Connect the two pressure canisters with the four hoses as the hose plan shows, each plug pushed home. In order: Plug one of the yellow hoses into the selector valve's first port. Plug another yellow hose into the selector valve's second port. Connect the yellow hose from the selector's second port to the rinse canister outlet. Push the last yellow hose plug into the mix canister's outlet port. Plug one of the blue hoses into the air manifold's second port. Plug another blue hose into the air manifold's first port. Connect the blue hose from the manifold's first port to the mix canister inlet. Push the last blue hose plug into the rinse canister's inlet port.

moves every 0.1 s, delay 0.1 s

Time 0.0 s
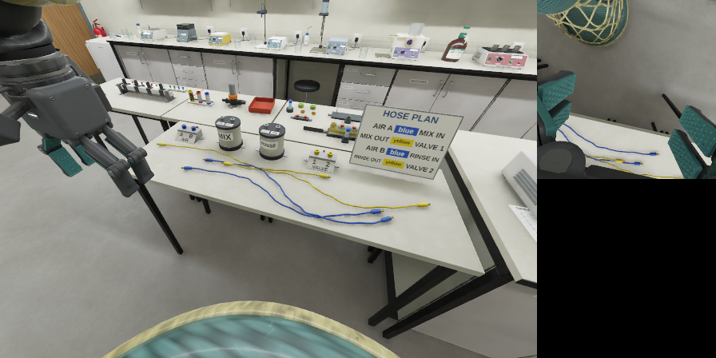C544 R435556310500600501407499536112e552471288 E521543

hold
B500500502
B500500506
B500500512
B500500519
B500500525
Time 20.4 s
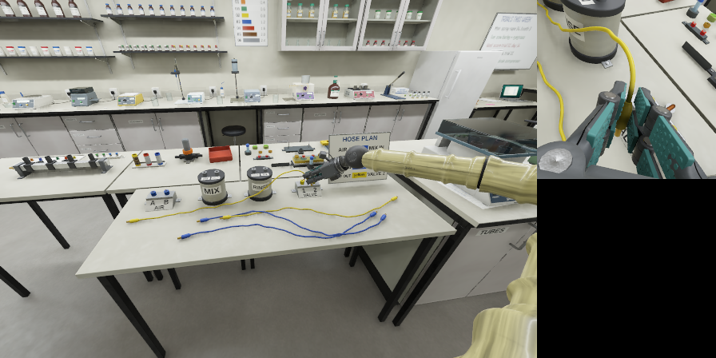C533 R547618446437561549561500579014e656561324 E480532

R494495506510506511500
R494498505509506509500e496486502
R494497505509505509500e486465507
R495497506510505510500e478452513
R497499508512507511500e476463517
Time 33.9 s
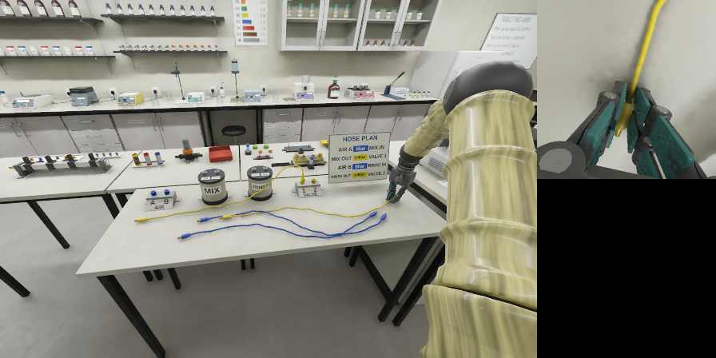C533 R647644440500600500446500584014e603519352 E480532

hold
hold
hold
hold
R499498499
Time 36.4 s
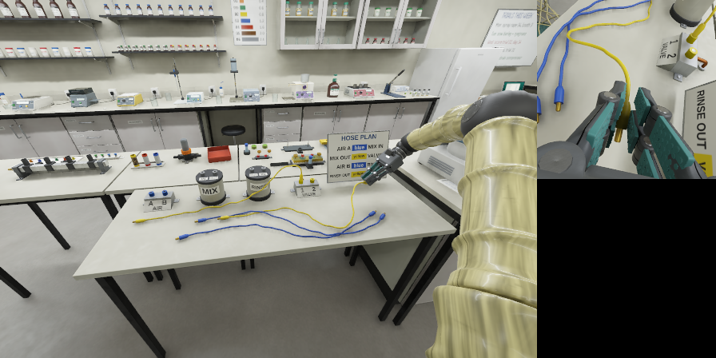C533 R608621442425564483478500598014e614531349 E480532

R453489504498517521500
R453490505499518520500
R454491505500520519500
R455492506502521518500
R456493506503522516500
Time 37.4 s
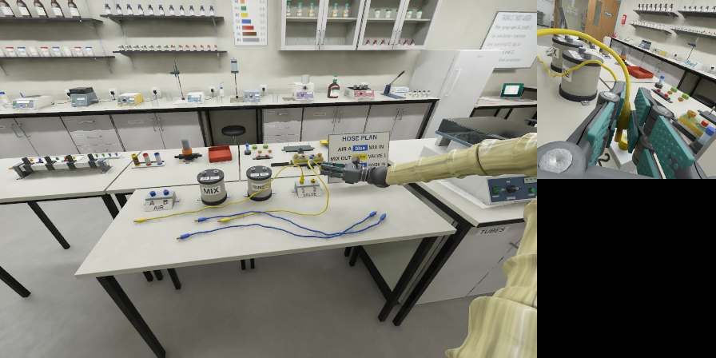C533 R563611452414506551551499586014e643537329 E480532

R489512516502514504500e510533503
R497513514501508502500e501519507
R500509510
R498503504
hold
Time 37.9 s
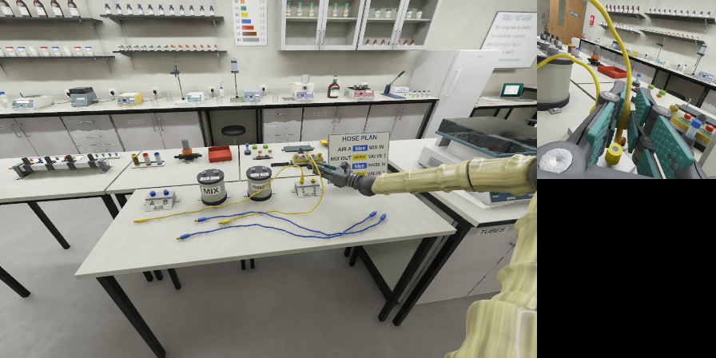C533 R558616459424500565565500576014e646550330 E480532

R495498498500500500500
hold
hold
hold
hold
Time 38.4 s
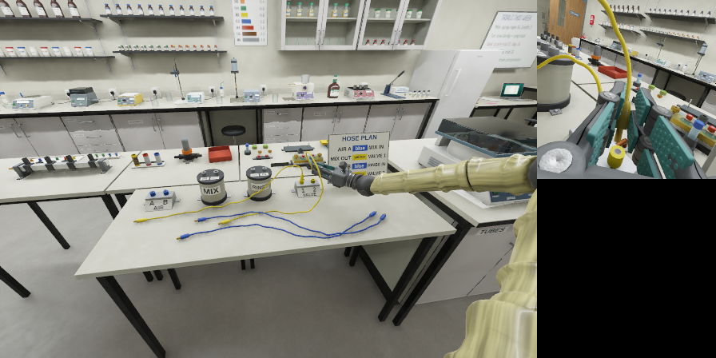C533 R557616459424500565565500576014e646550331 E480532

R501501500
R503501500
hold
hold
hold
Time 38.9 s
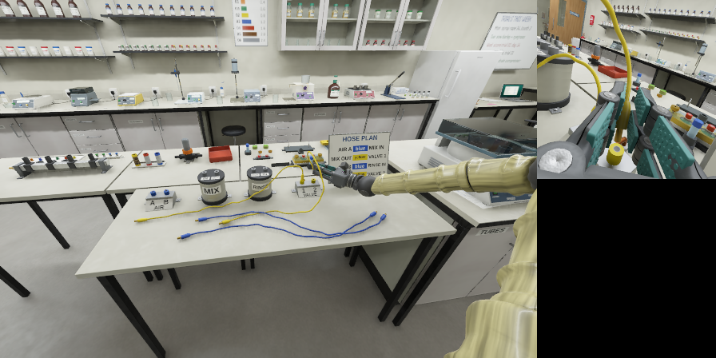C533 R559617459424500565565500576014e647551331 E480532

hold
R505498493499498498500
R514498486497495495500
R521499480493489491500
R525500479491485487500
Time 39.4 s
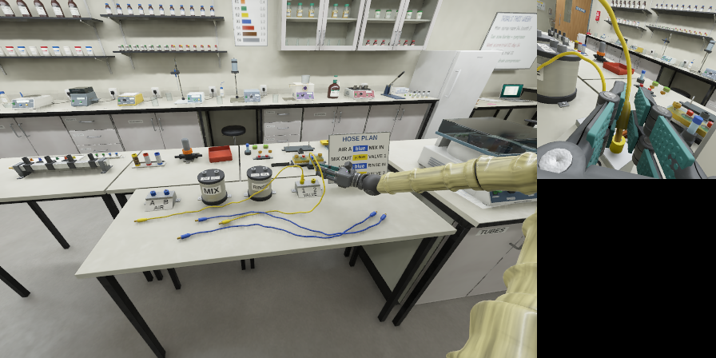C533 R563616455421506561561500580014e648548329 E480532

R529503481491483485500
R533506482491483484500
R534508485492483482500
R533510487493482482500
R533513489494482482500
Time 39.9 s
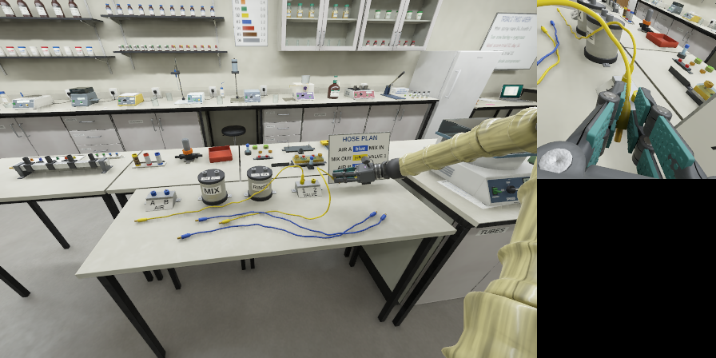C533 R581619446413539531533499594014e634524332 E480532

R534515491495483482500
R532516492497483481500
R531516491498482481500
R529519491499482481500
R526522493500483482500
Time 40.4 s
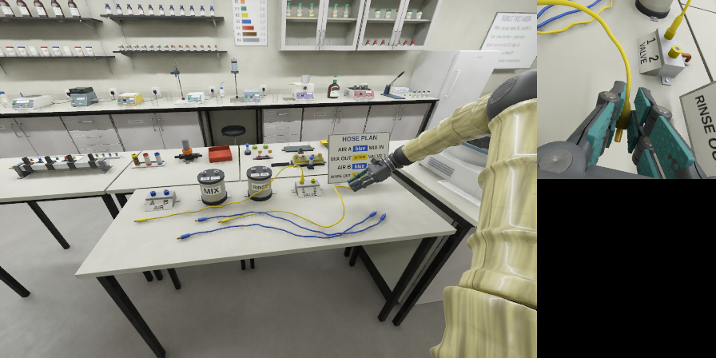C533 R599628440426568501502499600014e618520343 E480532

R518525495501486484500
R509525497501488487500
R503520498501493492500
R502514499
R501507498
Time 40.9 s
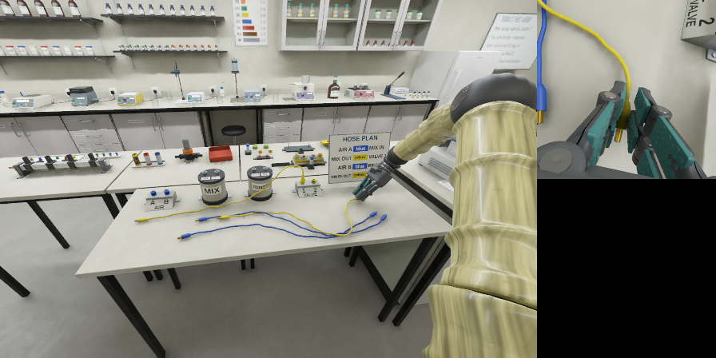C533 R606640439444582489481500598014e609523351 E480532

R500502499
R498499500
R497498500
R498498499
hold
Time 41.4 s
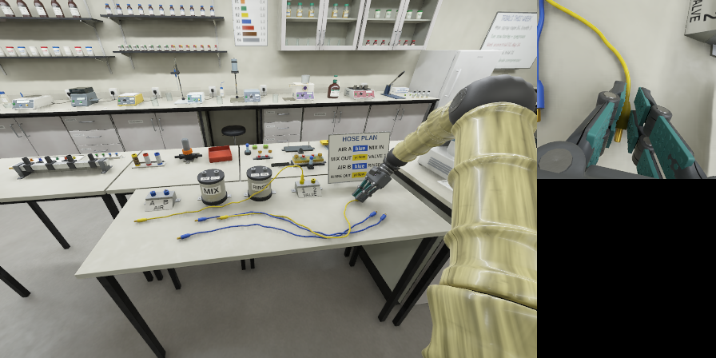C533 R606642439444582489482500598014e608524351 E480532

hold
R501500499
hold
hold
hold
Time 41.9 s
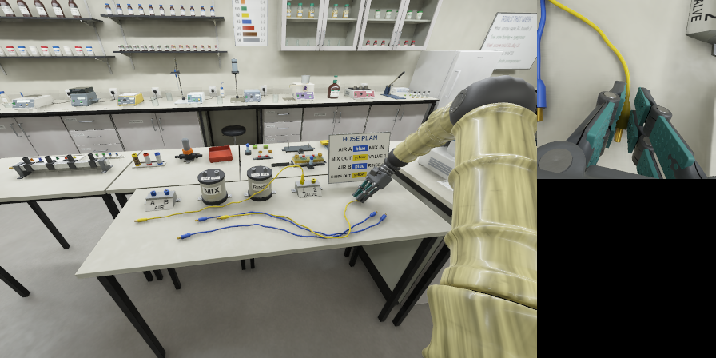C533 R606642438444582489482500598014e609525351 E480532

hold
R498498499500500498510
R498499499501500495500
R497500499502500489500
R497500499503500484500
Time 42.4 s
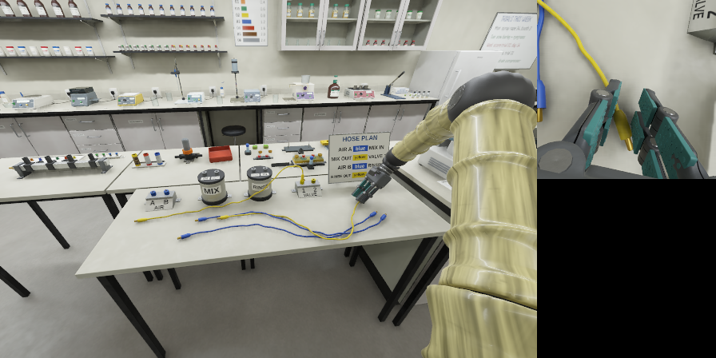C533 R606642438448585490482500598025e607523351 E480532

R496500499503500482500
R496501498504500481490
R497502499504499481500
R498502499503499481500
R498504499503500481500
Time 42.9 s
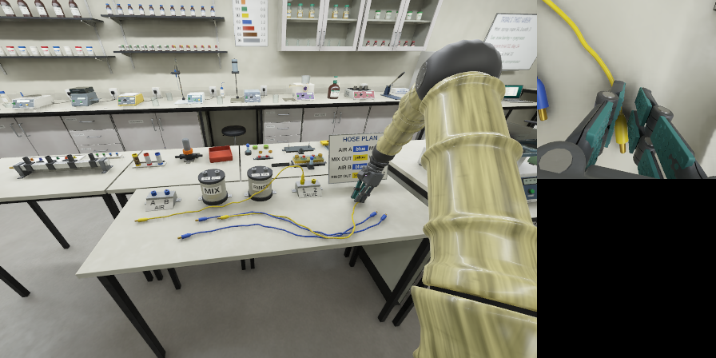C533 R605643438480598497481500598016e587511354 E480532

R497504499503500483500
R498502499502500489500
hold
R500501500
hold
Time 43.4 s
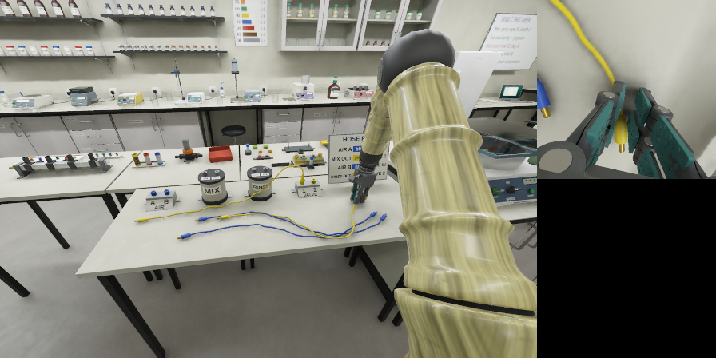C533 R604644438500600500481500598016e567507356 E480532

R499501500500500500516
R499500500
R500499500
R501494499500498500500
R501488499500494500500
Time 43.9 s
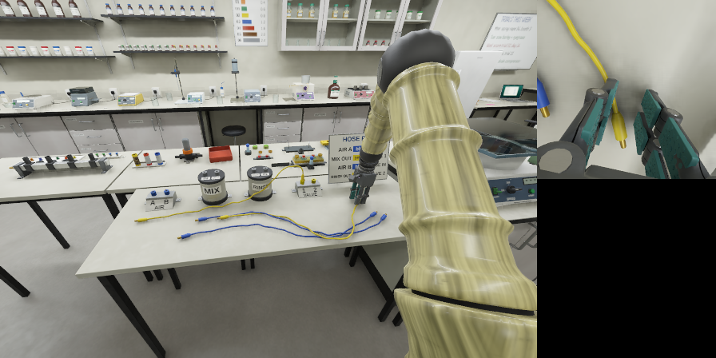C533 R604644438500600500481500598032e567507356 E480532

R501486500500487500500
R503489500500481500500
R507493500500478500500
R510496501500478500500
R510497501500479500500
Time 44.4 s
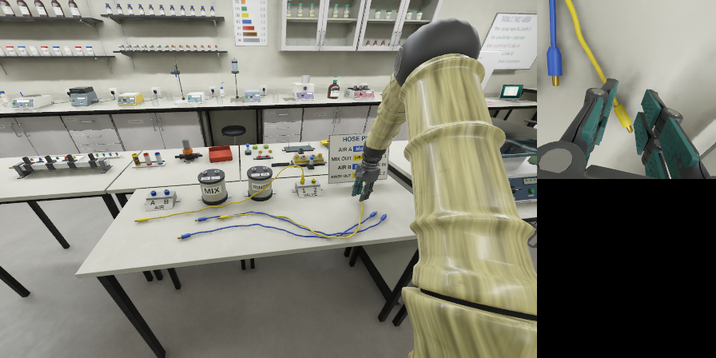C533 R607638438500600500452500588032e573504352 E480532

R508497501500482500500
R504498500500489500500
hold
hold
hold
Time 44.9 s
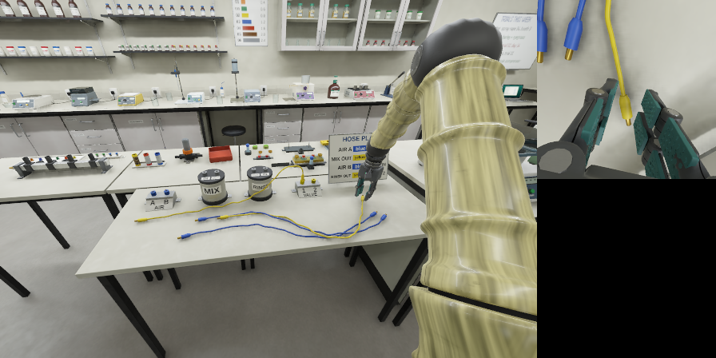C533 R610638438500600500434500575032e580504351 E480532

R502503500500489500500
R504507500500478500500
R504510500500474501500
R500511500500475501500
R499511500500481500500
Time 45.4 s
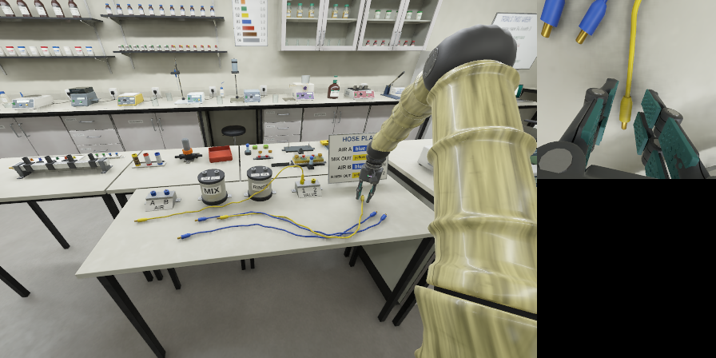C533 R611641439500600500414500551032e586506350 E480532

R499510500501489500500
R500506499
R500502499500499500500
hold
R499499499
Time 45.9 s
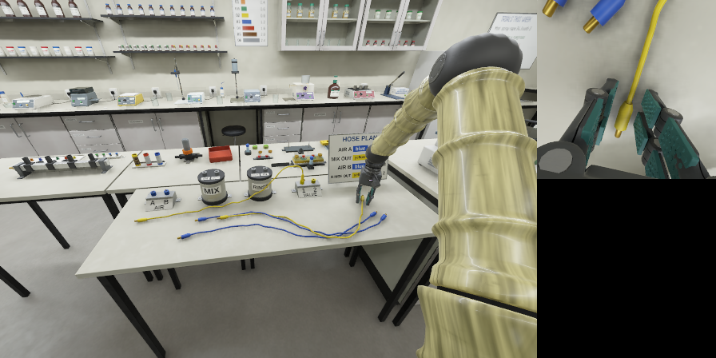C533 R611645439500600500407500538032e590509351 E480532

R500499499500500500468
hold
hold
R499499500
hold
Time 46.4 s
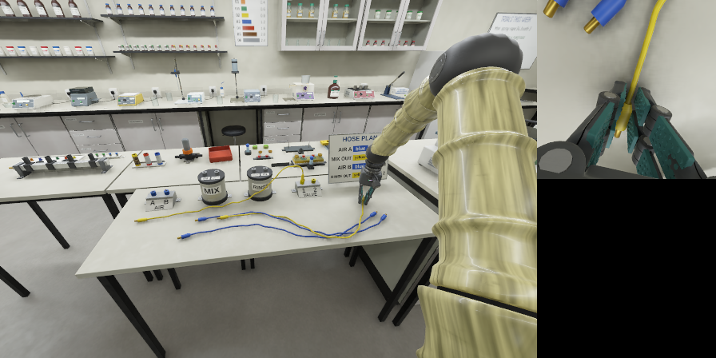C533 R611645439500600500407500537014e591509350 E480532

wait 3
R499499500
hold
hold
R500500500
hold
R500498500
R499489500
R499479500499502500500
R497474499494509503500
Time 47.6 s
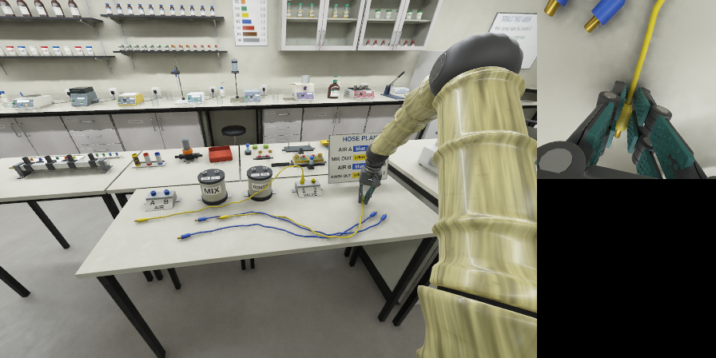C533 R611643439500600500407500537014e590508350 E480532

R494475499488516506500
R491480501486518508500
R487483503486519509500
R484485503487520510500
R481486503488520511500
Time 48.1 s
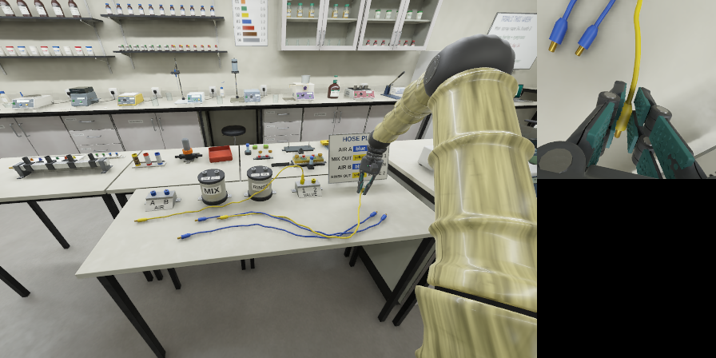C533 R607631439486597482421500561014e589510352 E480532

R479488503488519513500
R478489504489519514500
R477490504491520514500
R476490504492520514500
R478490504493520515500
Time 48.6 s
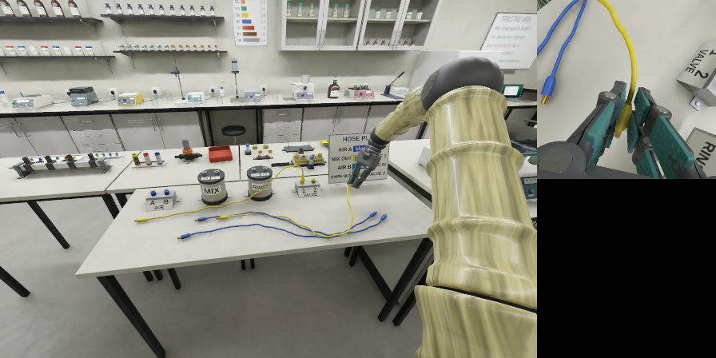C533 R596625441456586474448500586014e594517355 E480532

R479491504494520516500
R478492504495520516500
R476492505496519516500
R476492505498520517500
R478492505499520517500
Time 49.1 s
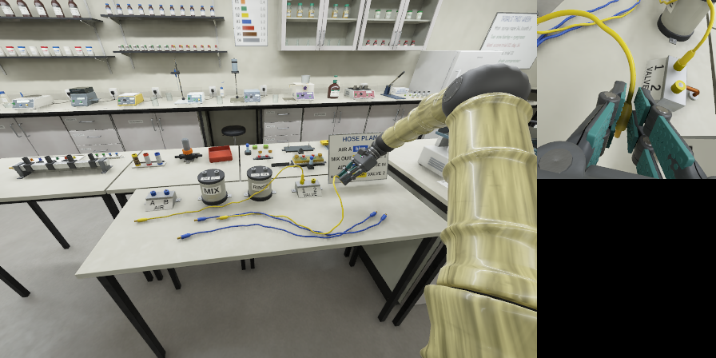C533 R583620444427566486482500598014e604520352 E480532

R479492505500520517500
R477492507501520516500
R477493507502520516500
R478493506504520516500
R479494507505520516500
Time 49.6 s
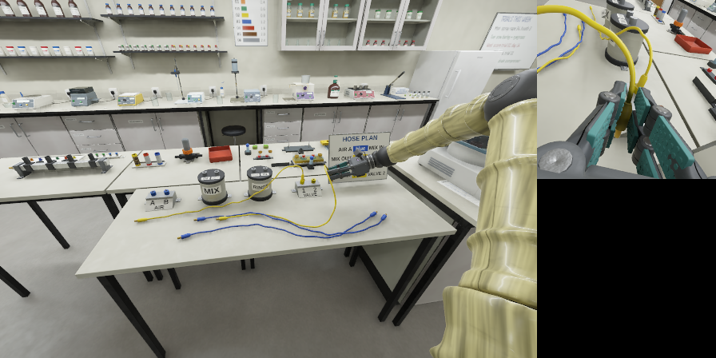C533 R571616448410540517519500598014e620521342 E480532

R479495508506520515500e538522481
R479498510507520515500e539532482
R480500511508520514500
R486504513508518512500
R492507515507515510500
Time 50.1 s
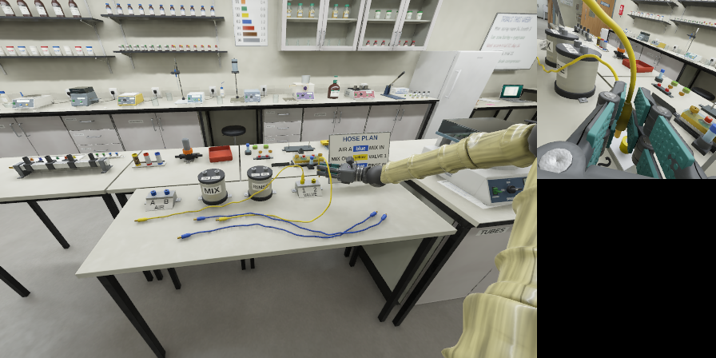C533 R560614454416510553553500585014e640536333 E480532

R496509513504509506500
R497508508
R497503503
R497500500500501499500
hold
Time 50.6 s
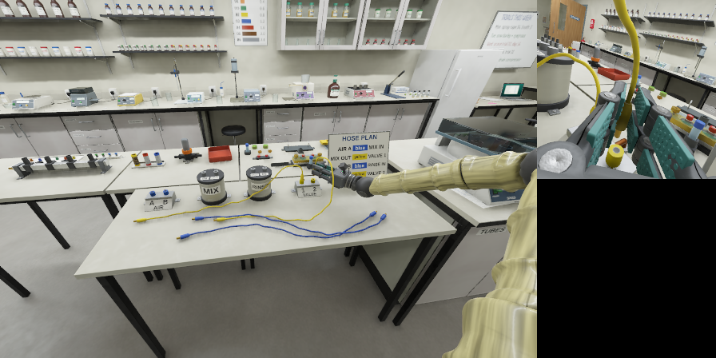C533 R557617460424498564564500576014e643549333 E480532

R497499499
hold
hold
hold
R502502501
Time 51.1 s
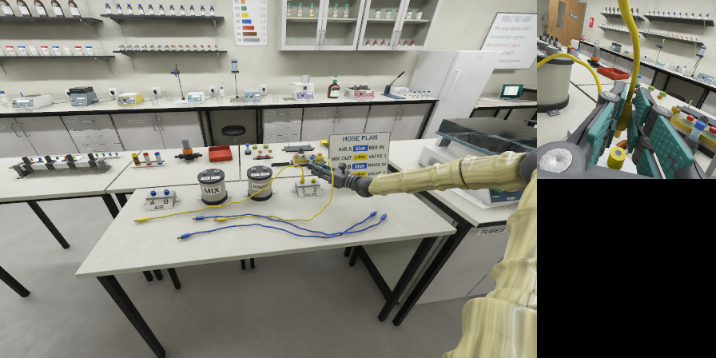C533 R557617460424498565565500576014e645549334 E480532

R505505503
R505508505
R503509503
R500509501
R499506499
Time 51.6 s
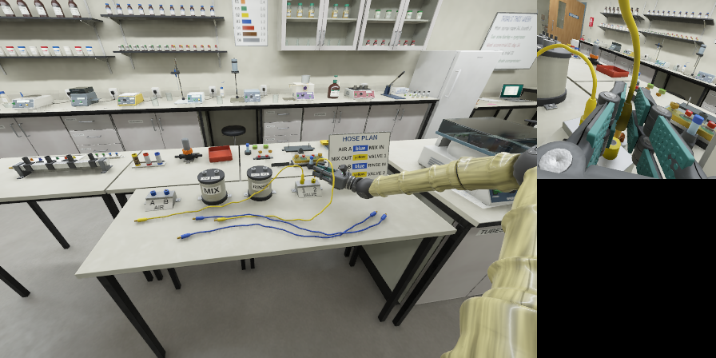C533 R559621462424498565565500576014e643551336 E480532

R499505499
R500505499
R499505500
R499506499
R498508500
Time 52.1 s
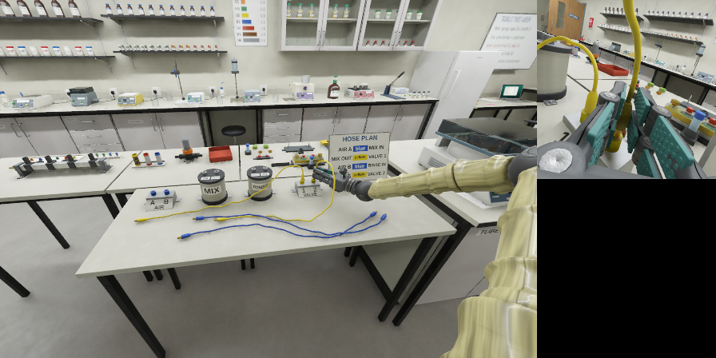C533 R560623462424497565565500576014e643552337 E480532

hold
hold
R499499499
R498490499
R497483498
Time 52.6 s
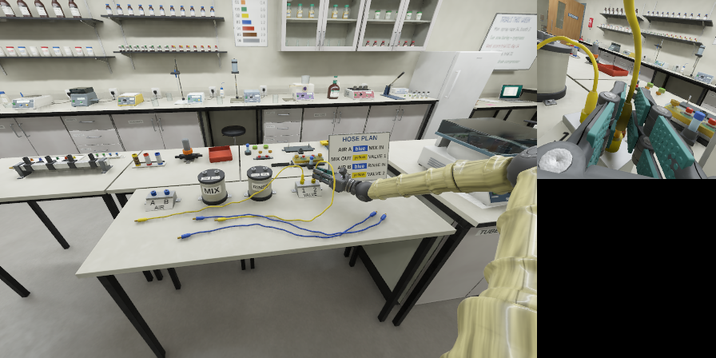C533 R560623462424498565565500576014e643552337 E480532

R496482496e502491495
R498489496
hold
hold
R500500500
